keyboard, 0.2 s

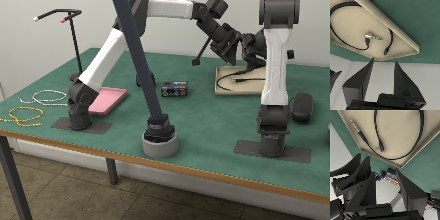R 241 536 1294, -60 70 37, 9 53 -84, 55. L 194 570 1406, 65 75 14, -31 10 94, 55. Camera 1415, -4 47 88, 100 8 0

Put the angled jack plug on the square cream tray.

R> d9 r18 s39 i2 e4 j2 x1 L> a28 r32 w2 i1 l4 x1
